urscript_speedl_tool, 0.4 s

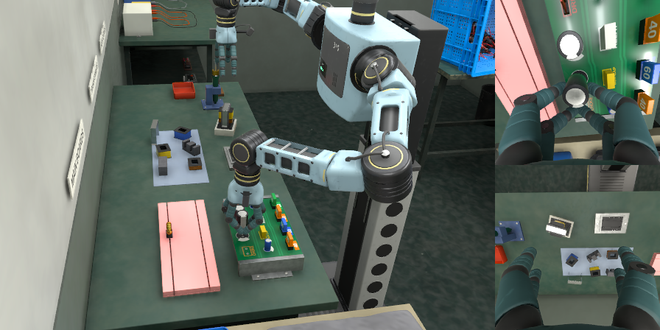R -51 549 1520, 0 100 0, 19 0 -98, 112, tips 19 -66 131, 19 66 131, -19 66 131, -19 -66 131. L 19 740 923, -4 100 0, 100 4 0, 23, tips 18 18 130, 19 -21 130, -19 -3 129, -19 7 129. Base. Camera 826, 2 52 85, 100 -4 0

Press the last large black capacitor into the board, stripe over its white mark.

speedl(in_tool([0.000, 0.000, 0.000, 0.00, 0.00, 0.00]), a=5) # right
rq_move(0) # right
set_thumb([0.000, 0.000, 0.000]) # right
set_index([0.000, 0.000, 0.000]) # right
set_middle([0.000, 0.000, 0.000]) # right
set_ring([0.000, 0.000, 0.000]) # right
speedl(in_tool([-0.001, 0.002, 0.018, 0.00, 0.00, 0.06]), a=5) # left
rq_move(236) # left
set_thumb([0.000, 0.000, 0.000]) # left
set_index([0.000, 0.000, 0.000]) # left
set_middle([0.000, 0.000, 0.000]) # left
set_ring([0.000, 0.000, 0.000]) # left
set_base([0.000, 0.000, 0.000])
